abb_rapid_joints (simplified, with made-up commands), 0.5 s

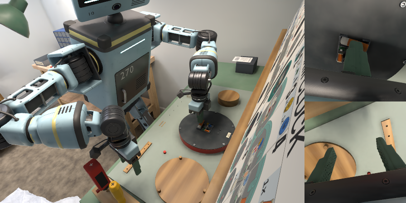R joints 114 78 -109 125 -96 80 -34, 356 -372 129, -1 0 -100, -99 15 1, 70. L joints 96 11 -95 88 79 -82 -103, 454 -7 78, 1 -1 -100, 3 100 -1, 0. Torso joints 476. Base. Camera 722 -583 651, -56 60 -57, 80 58 -18
T_ROB_R: MoveAbsJ [113.9,78.4,-109.1,125.5,-96.0,79.6,-33.7], v10, fine, tool0;
T_ROB_R: g_MoveTo 69.9;
T_ROB_L: MoveAbsJ [96.1,11.0,-95.2,88.3,79.1,-82.0,-103.4], v10, fine, tool0;
T_ROB_L: g_MoveTo 0.0;
Set_torso [476.0];
Set_base [0.0,0.0,0.0];

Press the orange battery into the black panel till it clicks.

T_ROB_R: MoveAbsJ [113.8,78.3,-109.1,125.3,-95.9,79.6,-33.8], v10, fine, tool0;
T_ROB_L: MoveAbsJ [95.2,10.5,-95.6,87.1,78.3,-81.2,-103.8], v20, fine, tool0;
T_ROB_L: g_MoveTo 3.2;
